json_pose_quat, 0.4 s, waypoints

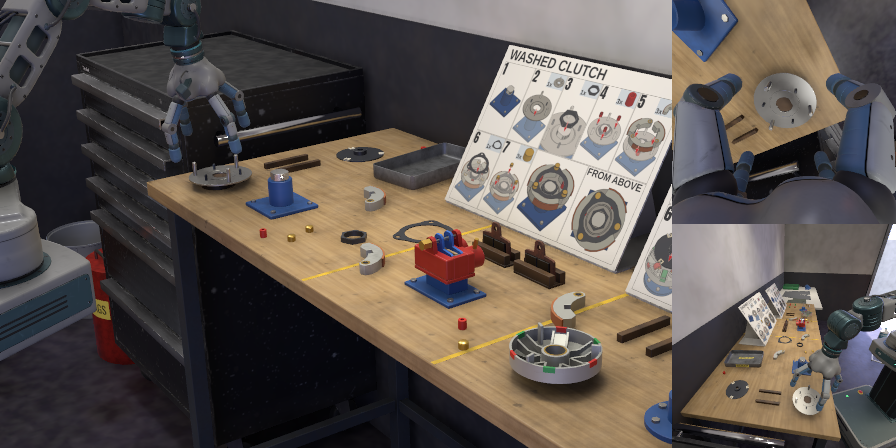R 682 127 101, 20 -3 -98, 26 96 2, 144, tips 0 -81 158, 82 0 158, 0 82 157, -81 0 157. Base. Camera -811 -1213 654, 76 54 -35, 56 -83 -5
{"arm": {"position": [0.682, 0.127, 0.101], "rotation": [0.100, 0.133, 0.986, -0.004], "gripper": 0.144, "thumb": [0.000, -0.081, 0.158], "index": [0.082, 0.000, 0.158], "middle": [0.000, 0.082, 0.157], "ring": [-0.081, 0.000, 0.157]}, "base": [0.000, 0.000, 0.000]}

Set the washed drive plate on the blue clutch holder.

{"arm": {"position": [0.696, 0.124, 0.089], "rotation": [0.008, -0.138, 0.990, -0.002], "gripper": 0.145, "thumb": [0.000, -0.082, 0.158], "middle": [0.000, 0.082, 0.158], "ring": [-0.082, 0.000, 0.158]}}
